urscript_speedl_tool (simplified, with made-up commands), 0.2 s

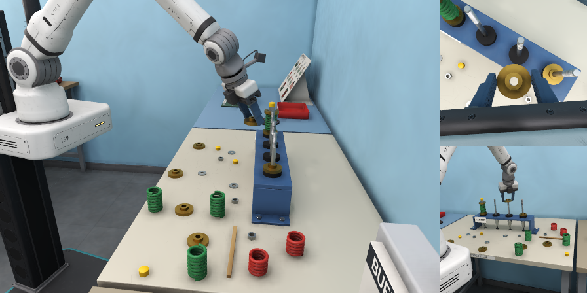R 97 271 877, 42 88 21, 48 -2 -88, 51. Base. Camera 507, 0 38 92, 100 -1 0

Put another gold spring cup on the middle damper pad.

speedl(in_tool([0.201, 0.039, 0.010, -0.17, 0.17, 0.35]), a=5)
rq_move(172)
set_base([0.000, 0.000, 0.00])
